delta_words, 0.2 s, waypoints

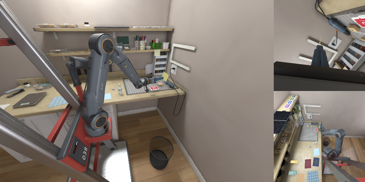R 244 381 885, 88 3 47, -45 35 82, 0. Camera 1351, 0 51 86, 100 1 0

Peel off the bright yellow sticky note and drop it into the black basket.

R right 11 down 44 near 49 tipnear 3 cw 2 tipleft 8 open 1
